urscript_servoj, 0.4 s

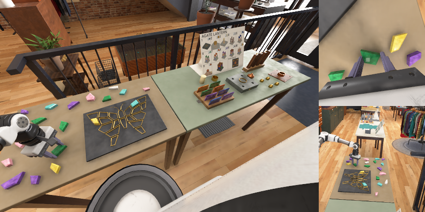R joints -92 98 100 105 84 79 102, 616 320 20, -1 -1 -100, -92 40 0, 48. Torso joints 627. Base. Camera 241 -31 574, 59 -26 -76, -40 -92 0
servoj([-1.5996, 1.7147, 1.7443, 1.8250, 1.4655, 1.3734, 1.7799])
rq_move(143)
set_torso([0.627])
set_base([0.000, 0.000, 0.0000])

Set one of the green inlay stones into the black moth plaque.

servoj([-1.6019, 1.7255, 1.7316, 1.8266, 1.4524, 1.3827, 1.7813])
rq_move(172)
set_base([0.000, 0.000, -0.0001])
